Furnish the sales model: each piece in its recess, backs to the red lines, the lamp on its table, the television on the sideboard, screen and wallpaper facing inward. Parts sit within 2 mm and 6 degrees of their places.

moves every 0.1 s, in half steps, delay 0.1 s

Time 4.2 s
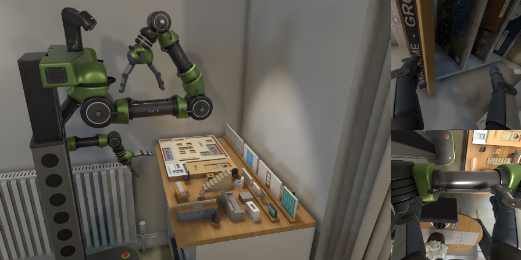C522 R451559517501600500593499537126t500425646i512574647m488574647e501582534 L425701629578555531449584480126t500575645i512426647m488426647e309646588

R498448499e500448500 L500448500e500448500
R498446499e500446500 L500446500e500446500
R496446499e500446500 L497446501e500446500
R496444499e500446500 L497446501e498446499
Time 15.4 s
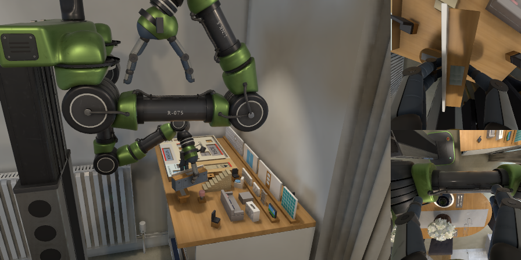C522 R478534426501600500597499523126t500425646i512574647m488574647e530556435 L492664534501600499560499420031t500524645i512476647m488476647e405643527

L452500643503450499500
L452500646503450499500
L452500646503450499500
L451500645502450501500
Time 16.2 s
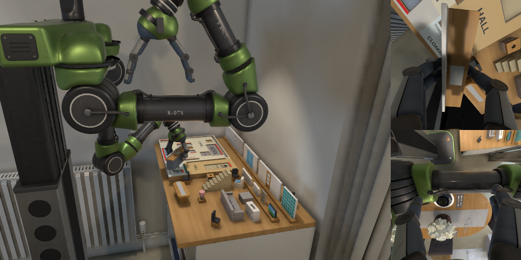C522 R478534426501600500597500523126t500425646i512574647m488574647e530556435 L475664585501600499595499470031t500524645i512476647m488476647e410643526

L454502644502450501500
L454506644502450501500
L451518645502450501500
L453530641502452501500
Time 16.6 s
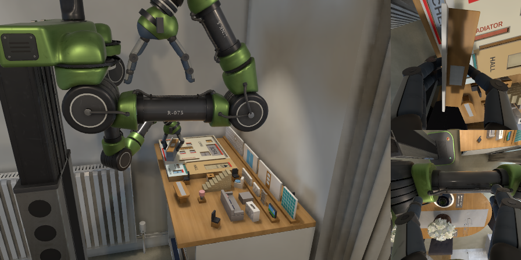C522 R478534426501600500597499523126t500425646i512574647m488574647e530556435 L468665607501600499600499495031t500524645i512476647m488476647e416643536

L457544627502456501500
L463550607502462501500
L473544578503472499500
L480532552504482501500
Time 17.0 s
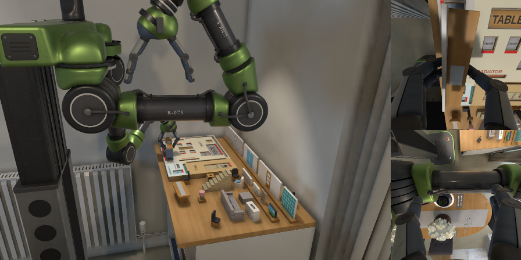C522 R478534427501600500597499523126t500425646i512574647m488574647e530556435 L462673626500600499598500518031t500524645i512476647m488476647e418642545

L490516527
L495506511502496501500
hold
hold
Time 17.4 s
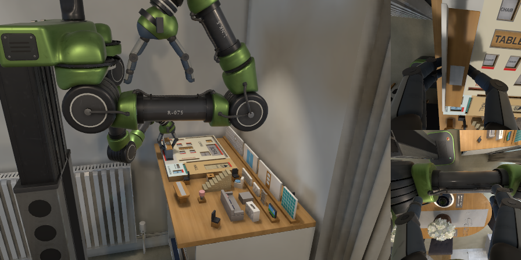C522 R478534427501600500597499523126t500425646i512574647m488574647e530556435 L461676630500600500597500522031t500524645i512476647m488476647e418642546

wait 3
L498496496
hold
hold
L499496497
hold
hold
L500502500501500503500
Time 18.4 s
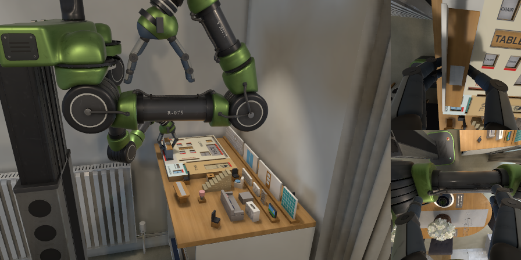C522 R478534427501600500597500523126t500425646i512574647m488574647e530556435 L461676630500600500598500522031t500524645i512476647m488476647e418642546

L500508500500500507500
L500512500
L501512498
L499512497
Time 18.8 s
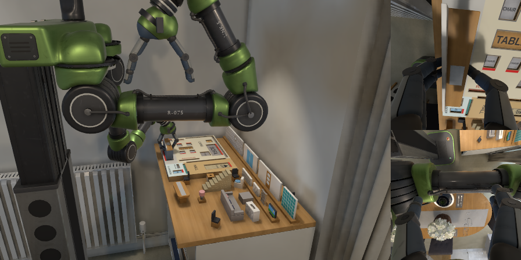C522 R478534427501600500597499523126t500425646i512574647m488574647e530556435 L461677630497600500597503522031t500524645i512476647m488476647e418642546

L499510497
L497510498
L498510499
hold
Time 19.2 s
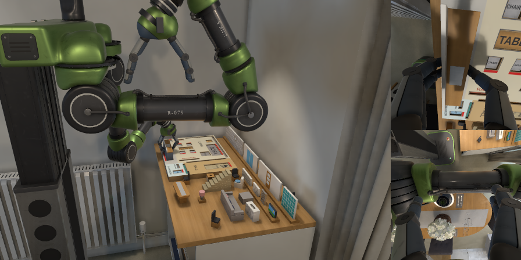C522 R478534427501600500597499523126t500425646i512574647m488574647e530556435 L461679630497600500597503522031t500524645i512476646m488476647e418642546

hold
Lt500490498i500511497m500511497
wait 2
L500500493
L499494490
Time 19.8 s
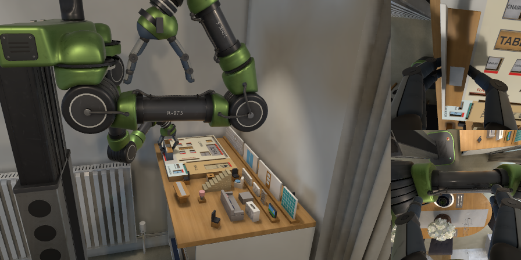C522 R478534426501600500597499523126t500425646i512574647m488574647e530556435 L461679630497600501597503522031t500524645i512476646m488476646e418642546

L499494490497500501500
L499496494
L499500497497500501500
L498502499497500501500
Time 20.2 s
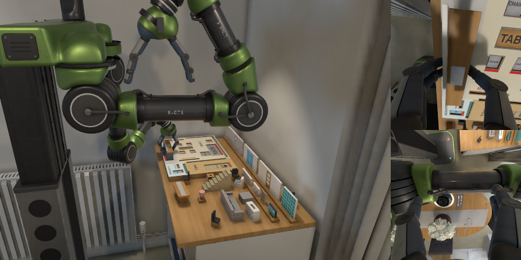C522 R478534427501600500597500523126t500425646i512574647m488574647e530556435 L461679629496600499597504522031t500524645i512476646m488476646e418642546

L498504499
L498504499
hold
L498502499
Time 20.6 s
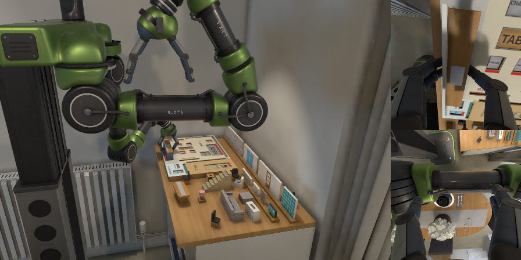C522 R478534427501600500597499523126t500425646i512574647m488574647e530556435 L461680629496600498597504522031t500524645i512476646m488476646e418642546

hold
hold
L498500499t500494499i500505499m500505499
L499496497t500501500i500501500m500501500
L499492497t500502500i500499500m500499500
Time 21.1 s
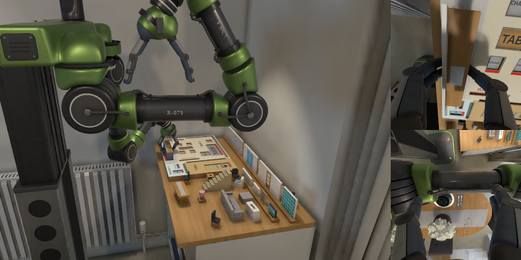C522 R478534426501600500597499523126t500425646i512574647m488574647e530556435 L461680629496600498597504522032t500525646i512476647m488476647e418642546

L499488497t500503500i500497500m500497500
L498486499t500503500i500496500m500496500
L498480499t500507500i500492500m500492500
L498460499t500510500i500490500m500490500
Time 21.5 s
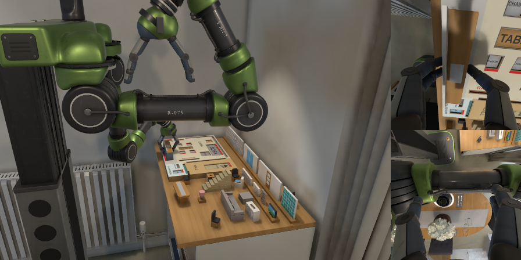C522 R478534427501600500597500523126t500425646i512574647m488574647e530556435 L461678629496600498597504522041t500529646i512471647m488471647e418642547

L499438497498500499500t500509500
L507424490
L519426479498500496500
L537442458498502496500
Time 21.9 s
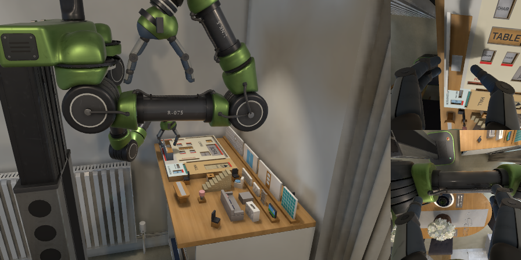C522 R478534427501600500597499523126t500425646i512574647m488574647e530556435 L462667628497600498597504522057t500538646i512464647m488464647e419641549

L554462440499502494500
L572482418
L586492405501502496500
L594498397502504497500
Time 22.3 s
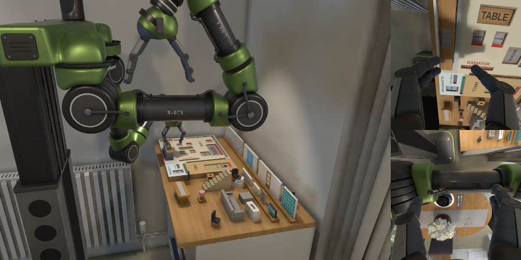C522 R478534427501600500597500523126t500425646i512574647m488574647e530556435 L476662614499600498598501521057t500538646i512463647m488464647e420642544

L596498393504504498500
L598500394
L598502394499504497500
L597514396495504497500
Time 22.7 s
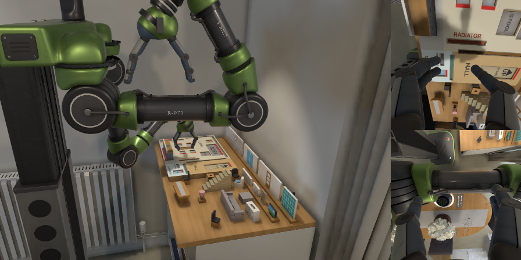C522 R478534426501600500597499523126t500425646i512574647m488574647e530556435 L491663598499600499598501519057t500538646i512463647m488464647e420643538

L597526396488504497500
L596544398479504496500
L593556401471504493500
L583562413465502491500
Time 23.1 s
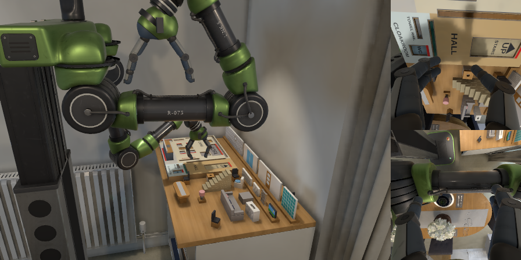C522 R478534426501600500597499523126t500425646i512574647m488574647e530556435 L508669580501599490599501517057t500538646i512463647m488463647e423643537

L569560428462502492500
L550546449464502493500
L531532468470502495500
L515516484482500495500
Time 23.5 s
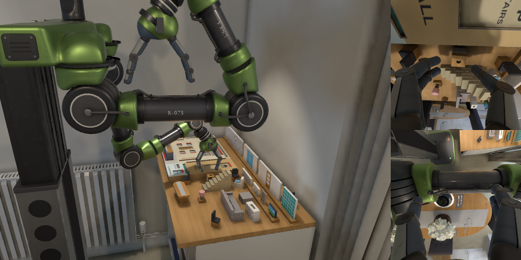C522 R478534426501600500597499523126t500425646i512574647m488574647e530556435 L518678570504595470599501515057t500538646i512463647m488463647e427642538

hold
hold
hold
L498508499t500496500i500504500m500504500
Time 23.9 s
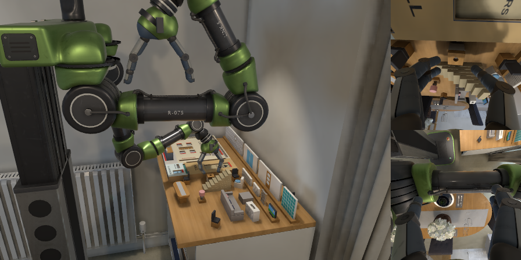C522 R478534426501600500597499523126t500425646i512574647m488574647e530556435 L519679569505594466599500515057t500538646i512463647m488463647e427642539

L498516499t500495500i500505500m500505500
L498526499t500495500i500505500m500505500
L498530499t500495500i500505500m500505500
L498528499t500495500i500505500m500505500
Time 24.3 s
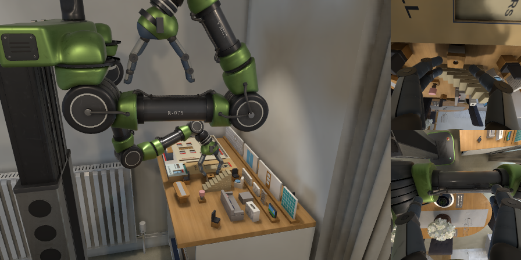C522 R478534426501600500597500523126t500425646i512574647m488574647e530556435 L519683569505594466599500515046t500532646i512469647m488469647e426642538

L498524499t500495500i500505500m500505500
L498514499t500494500i500505500m500505500
L497510501t500494500i500505500m500505500
Lt500494500i500505500m500505500
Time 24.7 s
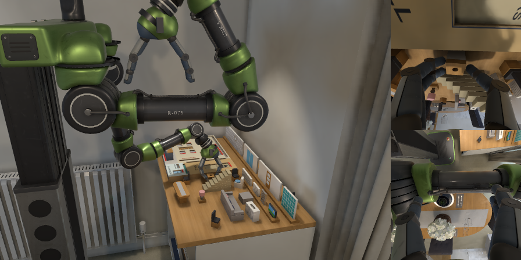C522 R478534426501600500597499523126t500425646i512574647m488574647e530556435 L519686569505594466599500515033t500525646i512475647m488475647e426642538

Lt500494500i500505500m500505500
Lt500499500i500501500m500501500
Lt500495498i500504499m500504499
L498500499t500490496i500508497m500508497
L498498499t500486495i500511497m500511497
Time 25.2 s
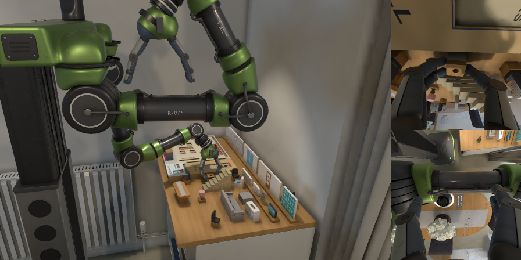C522 R478534426501600500597499523126t500425646i512574647m488574647e530556435 L519686569505594466599500515031t500524646i512476647m488476647e426642538

L498488499m500510497
L498474499m500511497
L499452504500506500500i500511497
L500436514500516500500
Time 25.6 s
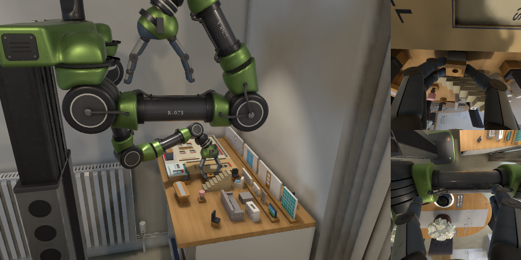C522 R478534426501600500597500523126t500425646i512574647m488574647e530556435 L519683569505594466599500515029t500523645i512477647m488477647e426642538

L502432530500536500500
L502442544500556500500
L503462564499580502500
L505480577499598502500
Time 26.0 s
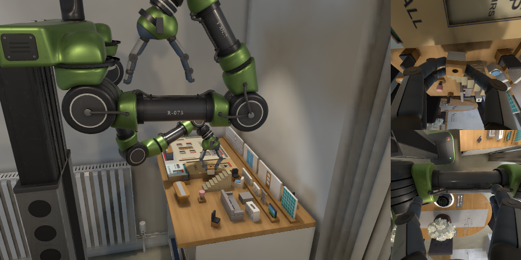C522 R478534426501600500597499523126t500425646i512574647m488574647e530556435 L519674574498594466600500493029t500523645i512477647m488477647e436639547

L505492587500608500500
L504496589502610497500
L501496587517594485500
L497494584534578470500
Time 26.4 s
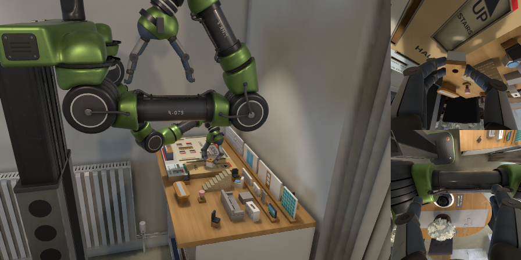C522 R478534427501600500597500523126t500425646i512574647m488574647e530556435 L520673589479594474577500436029t500523645i512477647m488477647e452628561

L495496580555570460500
L494496579570572459500
L494498575579584470500
L496498572583594483500
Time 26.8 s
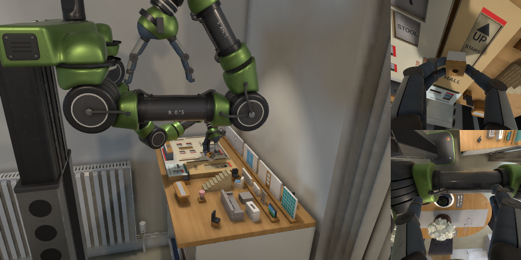C522 R478534427501600500597499523126t500425646i512574647m488574647e530555435 L519672604496599511544512411029t500523645i512477647m488477647e448632558

L498500568580604498500
L501500565576610512500
L499500564567612529500
L497500563558614543500
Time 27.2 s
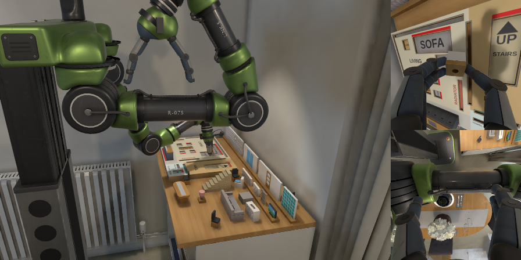C522 R478534426500600500597500523126t500425646i512574647m488574647e530556435 L520672617518584551489553416029t500523645i512477647m488477647e444635553

L499498564544612557500
L499498567532610568500
L501496575517604580500
L502498580502596588500
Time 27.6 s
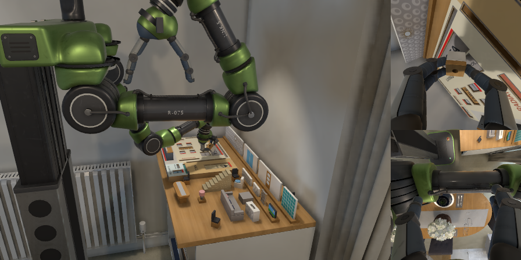C522 R478534426501600500597499523126t500425646i512574647m488574647e530556435 L520672629528578556427555460029t500523645i512477647m488477647e449632556

L503496579489576583500
L504496574476558573500
L502494570476550558500
L498492575485568538500
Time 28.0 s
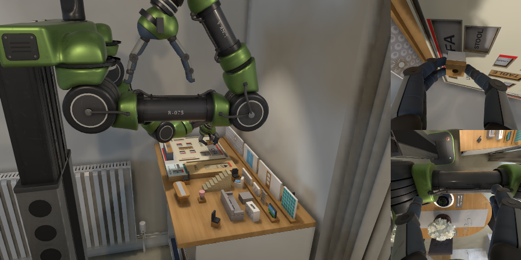C522 R478534427501600500597499523126t500425646i512574647m488574647e530556435 L521673644507592538400508501029t500523645i512477647m488477647e465616570

L495494580495590518500
L494496587499608504500
L494496589502614501500
L495494592503614499500
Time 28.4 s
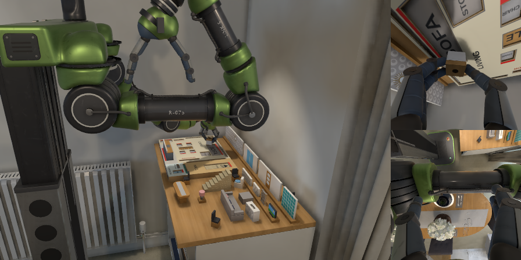C522 R478534426501600500597499523126t500425646i512574647m488574647e530555435 L521673658518594527416500554029t500523645i512477647m488477647e461616574

L497498589504610498500
L498506580502598497500
L499512567502582497500
L498514547502558497500
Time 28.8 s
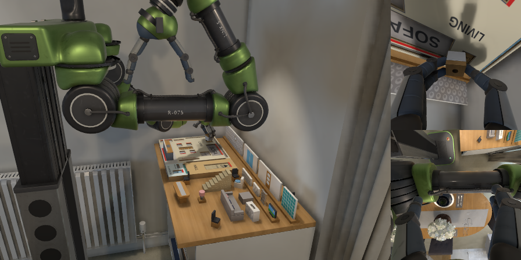C522 R478534427501600500597499523126t500425646i512574647m488574647e530556435 L521674670530595514456501590029t500523645i512477647m488477647e456614582

L499514528502538497500
hold
L499502502
hold
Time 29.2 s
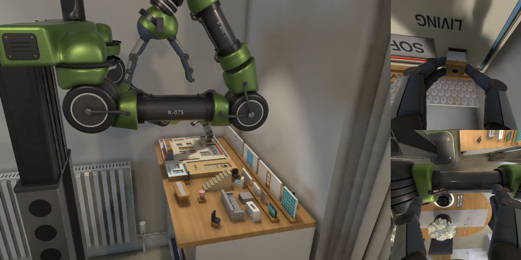C522 R478534427501600500597500523126t500425646i512574647m488574647e530556435 L521676676533594507477500597029t500523645i512477647m488477647e455612585

L499496497501500498500
hold
L498498499
L500502500498502499500
L503504499
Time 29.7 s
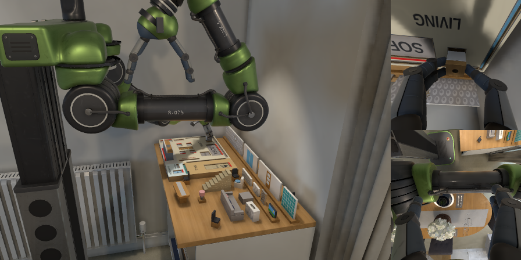C522 R478534427501600500597500523126t500425646i512574647m488574647e530556435 L521676676533594508477500597029t500523645i512477647m488477647e454612585

L503506499
L499510497
L498512496
L498510496
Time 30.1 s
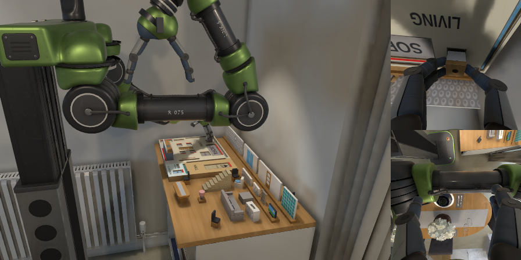C522 R478534427501600500597499523126t500425646i512574647m488574647e530556435 L521679676534594507478501598029t500523645i512477647m488477647e455610587

L498510496
L498508496
hold
hold
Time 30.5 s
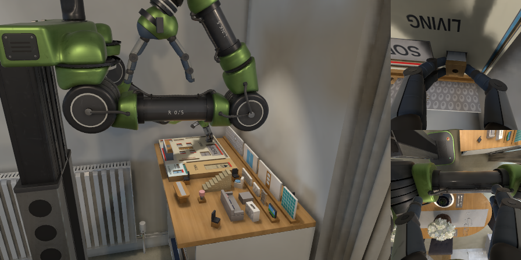C522 R478534427501600500597499523126t500425646i512574647m488574647e530556435 L521680676534594507478501598029t500523645i512477647m488477647e455610587

hold
L498496499t500492498i500507498m500507498
L498494499t500498500i500502500m500502500
L499490497t500501500i500499500m500499500
L498488496t500502500i500498500m500498500
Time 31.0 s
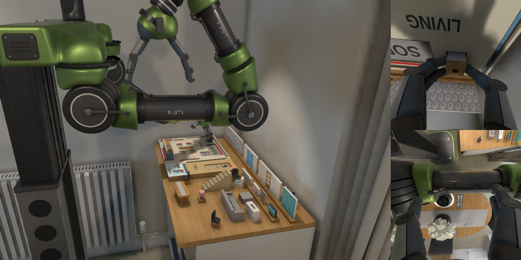C522 R478534427501600500597499523126t500425646i512574647m488574647e530556435 L521680676534594507478501598031t500524646i512476647m488476647e455610587

L498484496t500503500i500496500m500496500
L498478496t500505500i500495500m500495500
L506456494498502506500t500508500i500493500m500493500
L514438485497504512500t500507500
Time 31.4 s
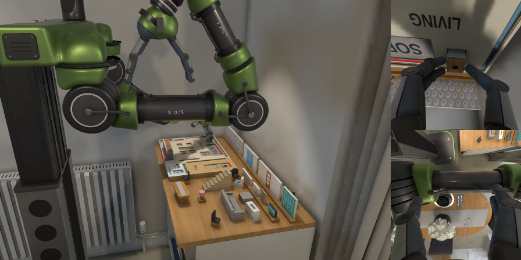C522 R478534427501600500597500523126t500425646i512574647m488574647e530556435 L522677676533594506478501598041t500529646i512471647m488471647e455611586

L529434466496508521500
L539448444496510528500
L549468417495516533500t500501500
L556484393495518533500
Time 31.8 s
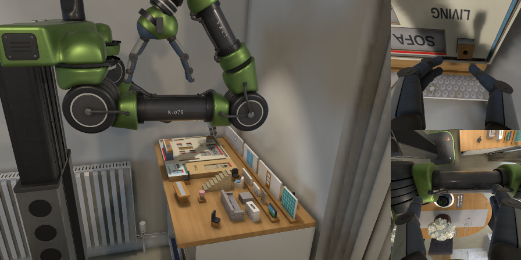C522 R478534427501600500597499523126t500425646i512574647m488574647e530556435 L527668668519598503484501599049t500534645i512467647m488468647e462607585

L557494377497520529500
L556496367499520523500
L552498362501522517500
L550498358500522512500
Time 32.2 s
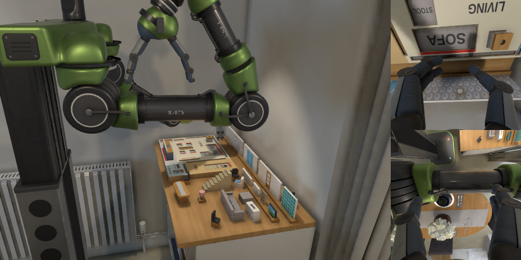C522 R478534427501600500597500523126t500425646i512574647m488574647e530556435 L537667647505600500496500600049t500534645i512467647m488467647e468611574

L546498356499522509500
L546498353499520504500
L542498348499522502500
L539498346500522500500
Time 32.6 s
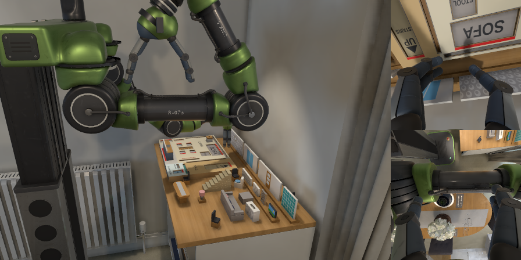C522 R478534427501600500597500523126t500425646i512574647m488574647e530555435 L546667619501600500510500599049t500534645i512467647m488467647e468618561

L534498345498522499500
L531498343498520499500
L526498343498520496500
L522500342498520496500
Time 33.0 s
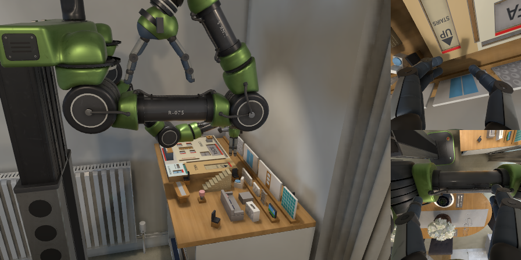C522 R478534426501600500597500523126t500425646i512574647m488574647e530556435 L551667595502600500521500598049t500534645i512467647m488467647e466624549

L518504345498522499500
L512512346499522502500
L505524360501520503500
L497536381501516503500
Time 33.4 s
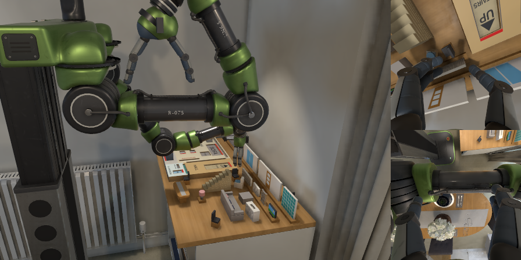C522 R478534426501600500597500523126t500425646i512574647m488574647e530556435 L554670567501600500534499594049t500534645i512467647m488467647e463628538

L490536412499510502500
L488528442499508502500
L491516470
hold
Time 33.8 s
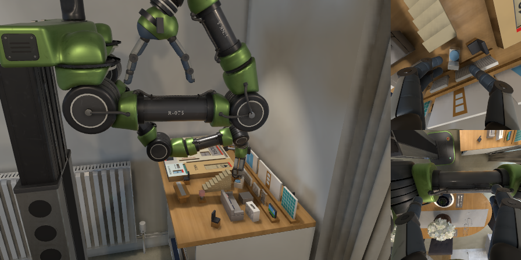C522 R478534426501600500597500523126t500425646i512574647m488574647e530556435 L553675557500600500538500592049t500534645i512467647m488467647e460631533

L497500498
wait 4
L496498502
hold
hold
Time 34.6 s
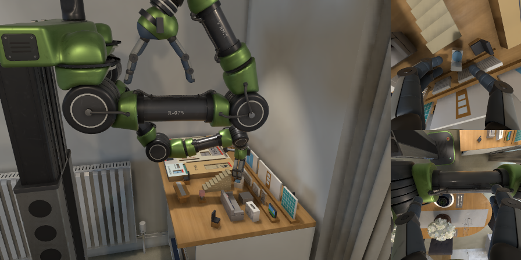C522 R478534426501600500597500523126t500425646i512574647m488574647e530556435 L552675557500600500538500592049t500534645i512467647m488467647e460631533

hold
L499512502t500496500i500505500m500505500
L501528503t500495500
L501546503502500501500t500495500i500506500m500506500
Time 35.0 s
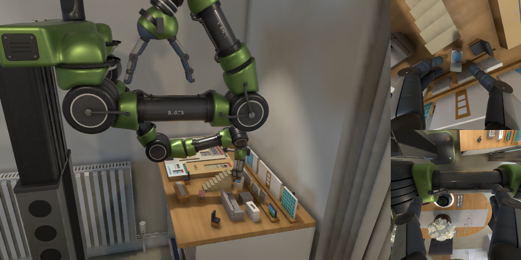C522 R478534426501600500597499523126t500425646i512574647m488574647e530556435 L552677557500600500538500592044t500531646i512470647m488470647e460631533

L501552503t500495500i500506500m500506500
L500548500t500495500i500506500m500506500
L498538499t500495500i500506500m500506500
L498526499t500495500i500506500m500506500
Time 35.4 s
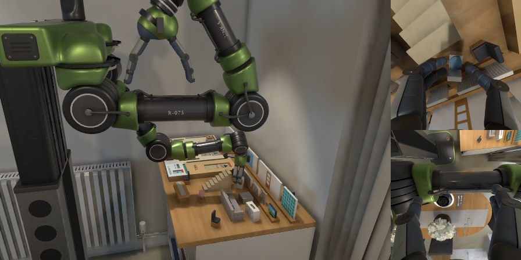C522 R478534426501600500597500523126t500425646i512574647m488574647e530556435 L553685557500600500538500592031t500525645i512477647m488477647e460631533

L496518499t500495500i500506500m500506500
L497508501t500495500i500506500m500506500
Lt500498500i500506500m500506500
Lt500497499i500503499m500503499
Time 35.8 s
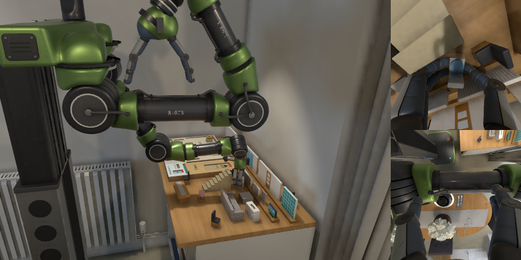C522 R478534426501600500597499523126t500425646i512574647m488574647e530556435 L553687557500600500538500592023t500522646i512482648m488482648e459631533

Lt500492497i500506497m500506497
Lt500487495i500509496m500509496
L498498499t500486495i500510496m500510496
L498488499
L498474499
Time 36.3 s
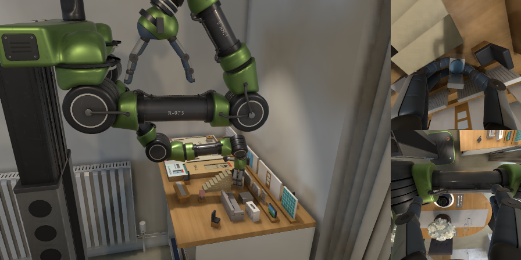C522 R478534426500600500597500523126t500425646i512574647m488574647e530556435 L553687557500600500538500592021t500520645i512482647m488482647e459631533

L497450501
L497428501
L496412502
L492406502500498500500
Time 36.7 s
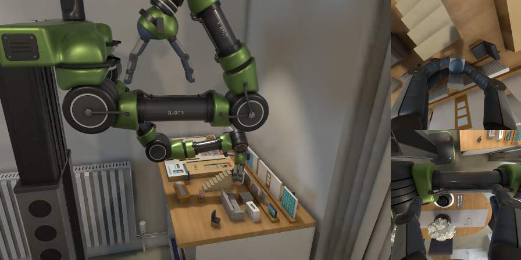C522 R478534426501600500597500523126t500425646i512574647m488574647e530556435 L553677557500600500538500592021t500520645i512482647m488482647e460631533

L477404506500494500500
L454408513500488500500
L424422522499482502500
L398440529499476502500
